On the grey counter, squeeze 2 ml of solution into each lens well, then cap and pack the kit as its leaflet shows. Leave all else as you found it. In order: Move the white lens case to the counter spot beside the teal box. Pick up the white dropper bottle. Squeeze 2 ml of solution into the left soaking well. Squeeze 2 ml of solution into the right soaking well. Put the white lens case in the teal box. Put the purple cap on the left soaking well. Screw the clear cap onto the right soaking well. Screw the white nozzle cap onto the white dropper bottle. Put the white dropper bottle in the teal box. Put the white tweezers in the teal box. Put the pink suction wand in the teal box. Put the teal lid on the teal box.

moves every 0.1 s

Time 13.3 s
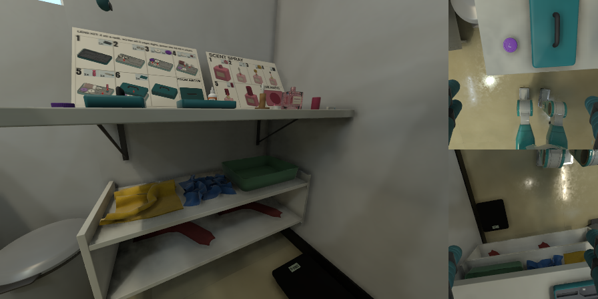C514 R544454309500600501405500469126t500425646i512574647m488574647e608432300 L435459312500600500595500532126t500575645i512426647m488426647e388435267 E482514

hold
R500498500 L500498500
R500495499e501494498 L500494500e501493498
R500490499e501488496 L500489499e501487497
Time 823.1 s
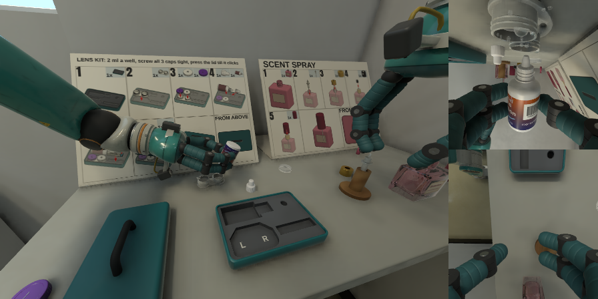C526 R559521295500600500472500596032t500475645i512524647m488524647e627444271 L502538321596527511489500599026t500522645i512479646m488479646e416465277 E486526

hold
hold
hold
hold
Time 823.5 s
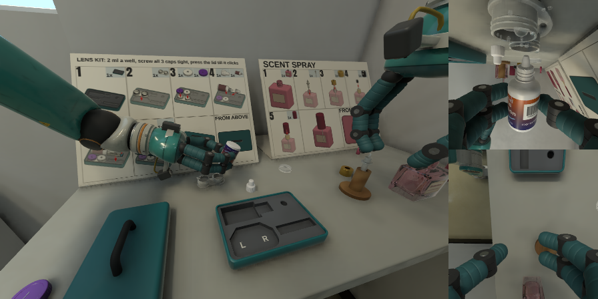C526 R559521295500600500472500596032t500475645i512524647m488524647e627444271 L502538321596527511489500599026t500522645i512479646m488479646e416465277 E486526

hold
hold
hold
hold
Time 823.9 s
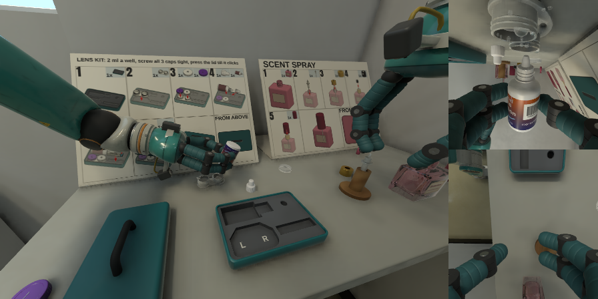C526 R559521295500600500472500596032t500475645i512524647m488524647e627444271 L502538321596527511489500599026t500522645i512479646m488479646e416465277 E486526

hold
Lm500510497
hold
hold
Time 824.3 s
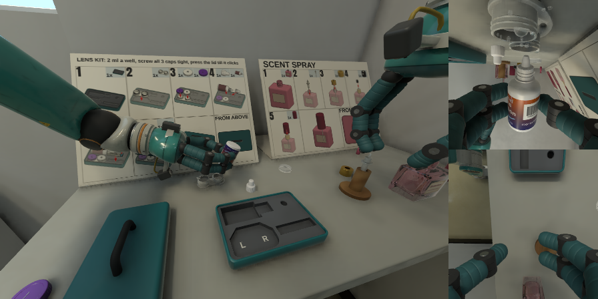C526 R559521295500600500472500596032t500475645i512524647m488524647e627444271 L502538321596527511489500599026t500522645i512479646m488479646e416465277 E486526

hold
hold
hold
hold
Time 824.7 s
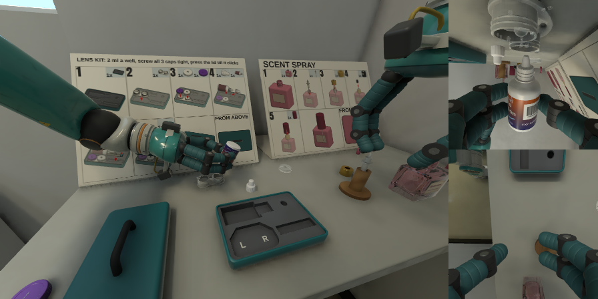C526 R559521295500600500472500596032t500475645i512524647m488524647e627444271 L502538321596527511489500599026t500522645i512479646m488479646e416465277 E486526

hold
hold
hold
hold
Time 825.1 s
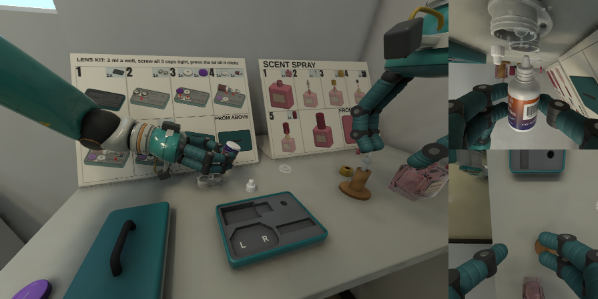C526 R559521295500600500472500596032t500475645i512524647m488524647e627444271 L502538321596527511489500599026t500522645i512479646m488479646e416465277 E486526

hold
hold
hold
hold
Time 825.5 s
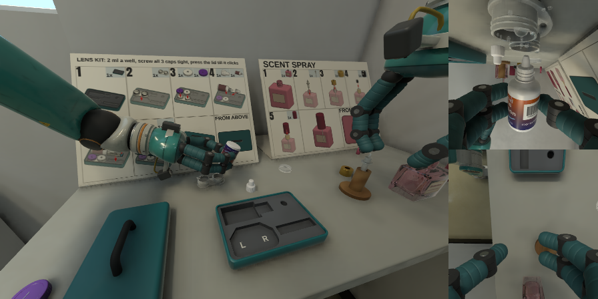C526 R559521295500600500472500596032t500475645i512524647m488524647e627444271 L502538321596527511489500599026t500522645i512479646m488479646e416465277 E486526

hold
hold
hold
hold
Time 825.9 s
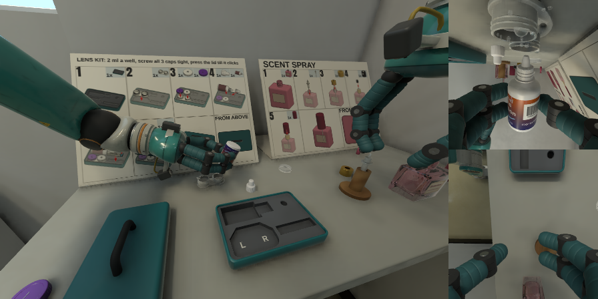C526 R559521295500600500472500596032t500475645i512524647m488524647e627444271 L502538321596527511489500599026t500522645i512479646m488479646e416465277 E486526

hold
hold
hold
hold
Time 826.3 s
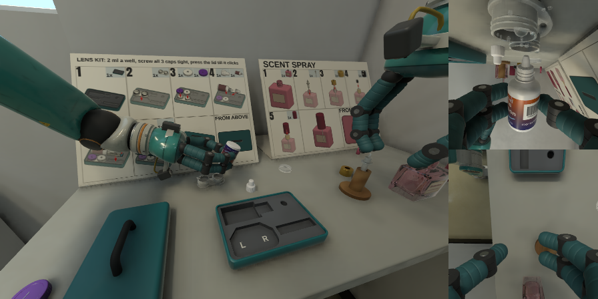C526 R559521295500600500472500596032t500475645i512524647m488524647e627444271 L502538321596527511489500599026t500522645i512479646m488479646e416465277 E486526

hold
hold
hold
hold
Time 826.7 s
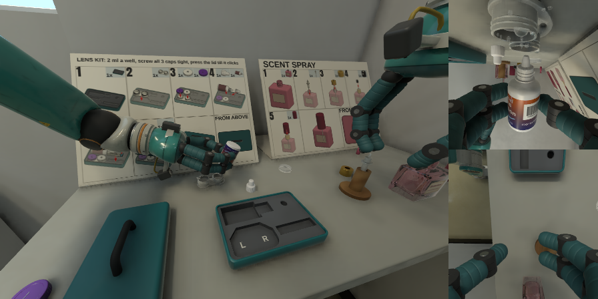C526 R559521295500600500472500596032t500475645i512524647m488524647e627444271 L502538321596527511489500599026t500522645i512479646m488479646e416465277 E486526

hold
hold
hold
hold
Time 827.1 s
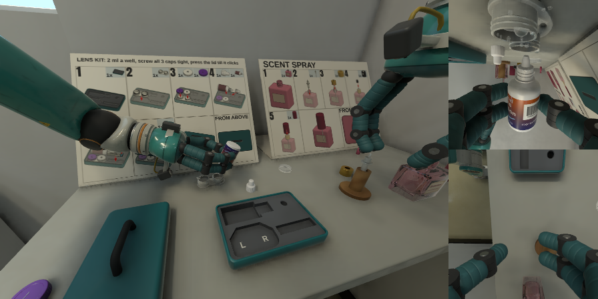C526 R559521295500600500472500596032t500475645i512524647m488524647e627444271 L502538321596527511489500599026t500522645i512479646m488479646e416465277 E486526

hold
hold
hold
hold
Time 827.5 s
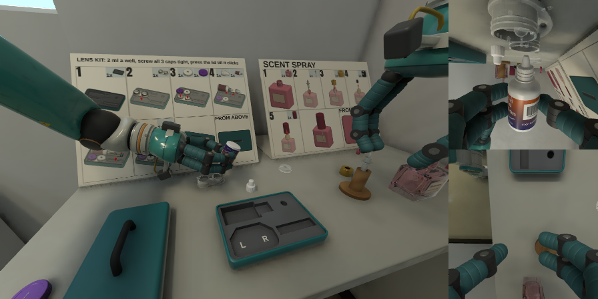C526 R559521295500600500472500596032t500475645i512524647m488524647e627444271 L502538321596527511489500599026t500522645i512479646m488479646e416465277 E486526

hold
hold
hold
hold
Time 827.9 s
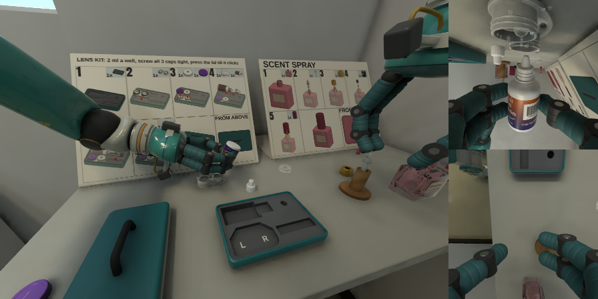C526 R559521295500600500472500596032t500475645i512524647m488524647e627444271 L502538321596527511489500599026t500522645i512479646m488479646e416465277 E486526

hold
hold
hold
hold
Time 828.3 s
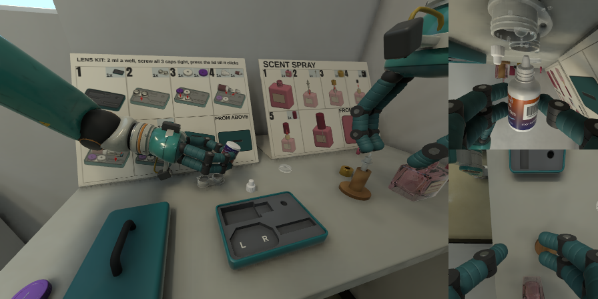C526 R559521295500600500472500596032t500475645i512524647m488524647e627444271 L502538321596527511489500599026t500522645i512479646m488479646e416465277 E486526

hold
hold
hold
hold
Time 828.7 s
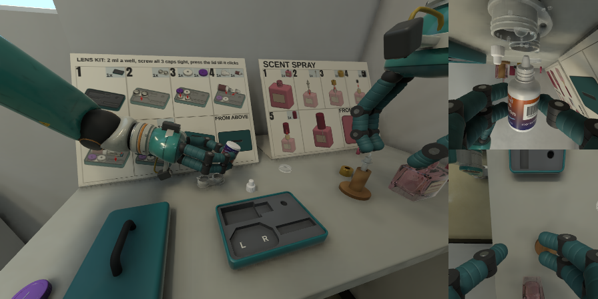C526 R559521295500600500472500596032t500475645i512524647m488524647e627444271 L502538321596527511489500599026t500522645i512479646m488479646e416465277 E486526

hold
hold
hold
hold
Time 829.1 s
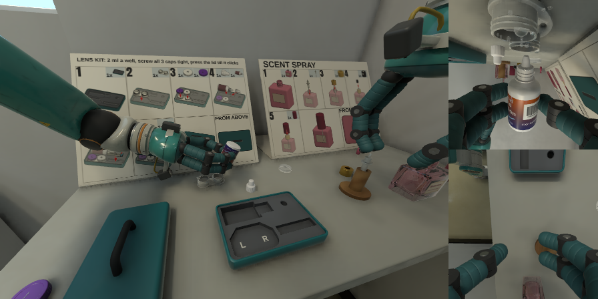C526 R559521295500600500472500596032t500475645i512524647m488524647e627444271 L502538321596527511489500599026t500522645i512479646m488479646e416465277 E486526

hold
hold
hold
hold
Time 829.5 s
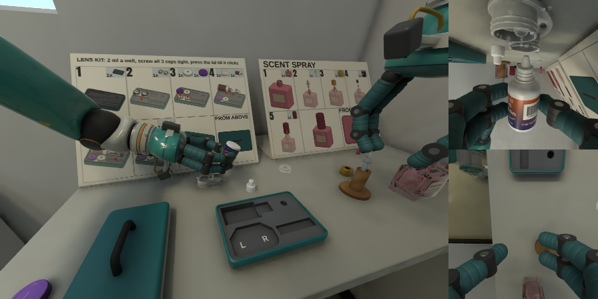C526 R559521295500600500472500596032t500475645i512524647m488524647e627444271 L502538321596527511489500599026t500522645i512479646m488479646e416465277 E486526

hold
hold
hold
hold
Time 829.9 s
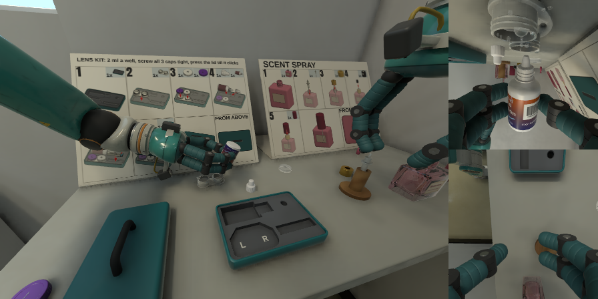C526 R559521295500600500472500596032t500475645i512524647m488524647e627444271 L502538321596527511489500599026t500522645i512479646m488479646e416465277 E486526

hold
Lt500487495m500509497
hold
hold
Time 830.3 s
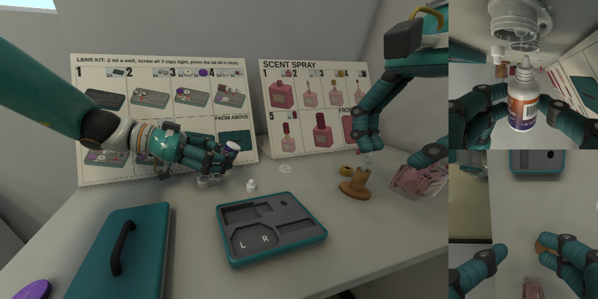C526 R559521295500600500472500596032t500475645i512524647m488524647e627444271 L502538321596527511489500599026t500522645i512479646m488479646e416465277 E486526

hold
hold
hold
hold
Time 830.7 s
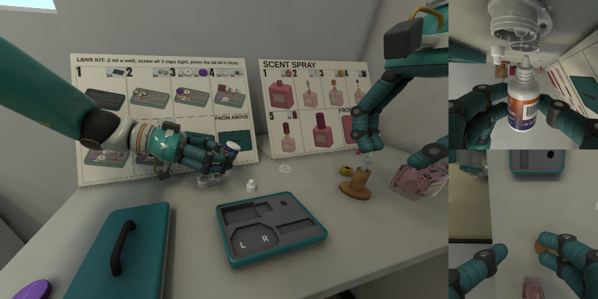C526 R559521295500600500472500596032t500475645i512524647m488524647e627444271 L502538321596527511489500599026t500521645i512479646m488479646e416465277 E486526

hold
hold
hold
hold
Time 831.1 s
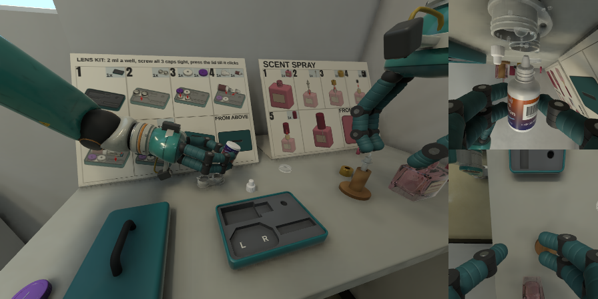C526 R559521295500600500472500596032t500475645i512524647m488524647e627444271 L502538321596527511489500599026t500521645i512479646m488479646e416465277 E486526

hold
hold
hold
hold
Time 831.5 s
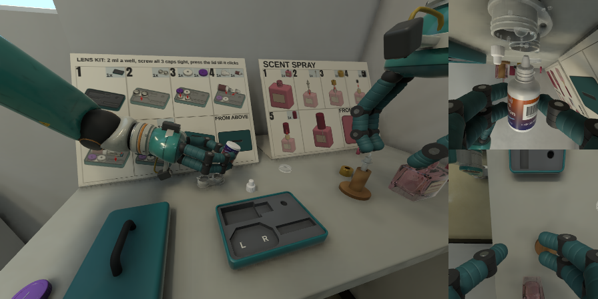C526 R559521295500600500472500596032t500475645i512524647m488524647e627444271 L502538321596527511489500599026t500521645i512479646m488479646e416465277 E486526

hold
hold
hold
hold
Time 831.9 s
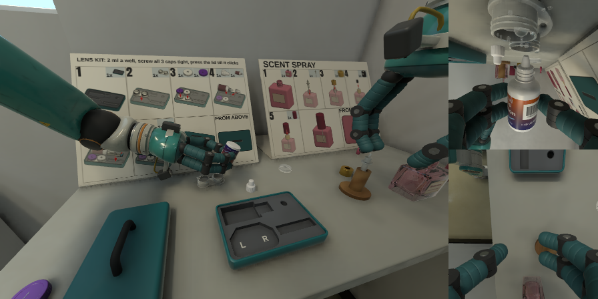C526 R559521295500600500472500596032t500475645i512524647m488524647e627444271 L502538321596527511489500599026t500521645i512479646m488479646e416465277 E486526

hold
hold
hold
hold
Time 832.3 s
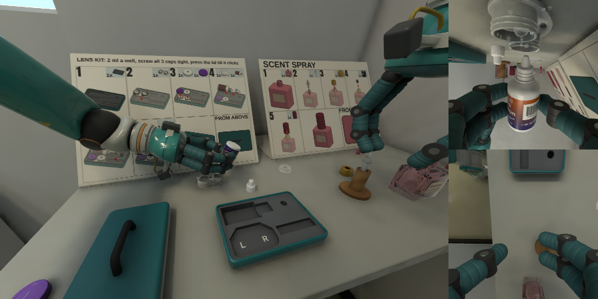C526 R559521295500600500472500596032t500475645i512524647m488524647e627444271 L502538321596527511489500599026t500521645i512479646m488479646e416465277 E486526

hold
hold
hold
hold
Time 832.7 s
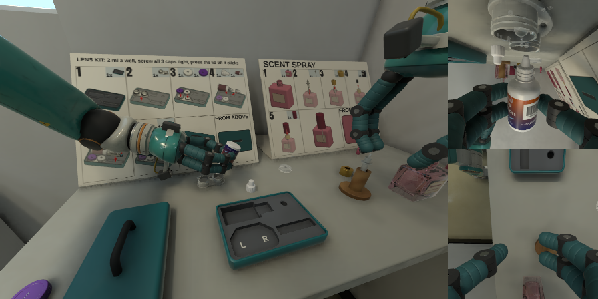C526 R559521295500600500472500596032t500475645i512524647m488524647e627444271 L502538321596527511489500599026t500521645i512479646m488479646e416465277 E486526

hold
hold
hold
hold
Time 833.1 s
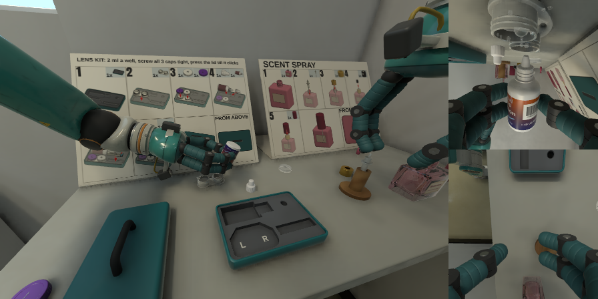C526 R559521295500600500472500596032t500475645i512524647m488524647e627444271 L502538321596527511489500599026t500521645i512479646m488479646e416465277 E486526

hold
hold
hold
hold
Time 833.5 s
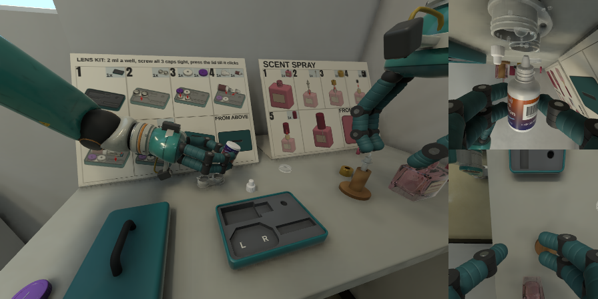C526 R559521295500600500472500596032t500475645i512524647m488524647e627444271 L502538321596527511489500599026t500521645i512479646m488479646e416465277 E486526

hold
hold
hold
hold
